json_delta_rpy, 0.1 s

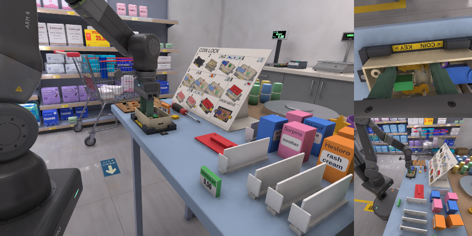R 369 233 38, 0 0 -100, -34 94 0, 49. Base. Camera 370 -440 266, 14 93 -33, 99 -14 3

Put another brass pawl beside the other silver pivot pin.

{"arm": {"position": {"x": -0.3, "y": -0.1, "z": 1.9}, "grip": 0.53}}
